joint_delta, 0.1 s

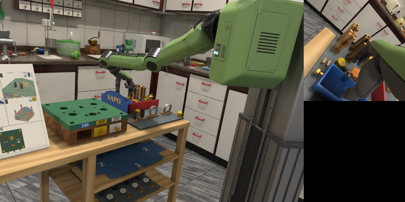R joints 39 46 37 -110 105, 353 -635 873, -13 13 -98, -85 -52 5, 67, tips 15 6 124, 24 88 125, 6 88 125, -10 40 66. Torso joints 721. Base. Camera 451 678 1225, -19 -94 -28, -98 16 12

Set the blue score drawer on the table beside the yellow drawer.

R510495503496529501t500500500i500501500m500500500r500500500 B500500500
